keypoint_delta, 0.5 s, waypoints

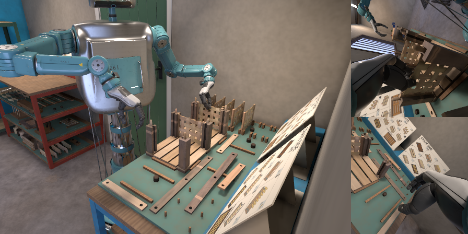R -155 376 748, 0 100 0, 92 0 -40, 50, tips 15 14 125, 21 79 126, 4 79 126. L 197 487 1181, 33 88 -35, 61 9 78, 1, tips 15 -38 124, 23 -53 126, 6 -54 125. Base. Camera 655, 1 43 91, 100 -2 0

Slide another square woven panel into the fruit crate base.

R500500500504500498496500502t500500500i500500500m500500500 L500510500503500504497499497t500502500i500498500m500498500 B500500500
